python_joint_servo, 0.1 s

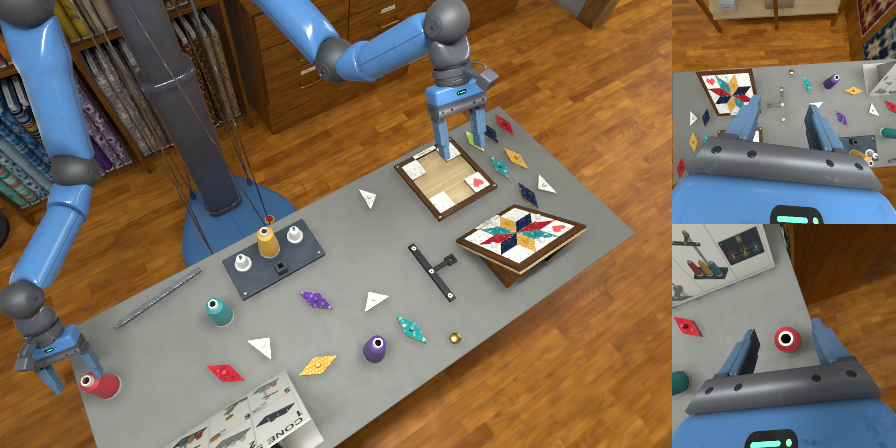R joints 35 24 74 16 -65 153, 628 -524 1026, 60 -10 -80, -17 -99 0, 74. L joints 17 57 81 14 -104 155, 750 366 1374, 59 -6 -81, -24 -97 -10, 63. Torso joints 845. Base. Camera 1042 -123 2005, -39 27 -88, 54 84 1
right.servo_j([0.603, 0.427, 1.292, 0.283, -1.131, 2.669])
right.gripper.move(0.074)
left.servo_j([0.298, 0.994, 1.419, 0.242, -1.813, 2.705])
left.gripper.move(0.063)
torso.move(0.845)
base.move(0.000, 0.000, 0.000)

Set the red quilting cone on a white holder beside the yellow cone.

right.servo_j([0.602, 0.428, 1.288, 0.284, -1.128, 2.668])
left.servo_j([0.298, 0.993, 1.420, 0.242, -1.813, 2.705])
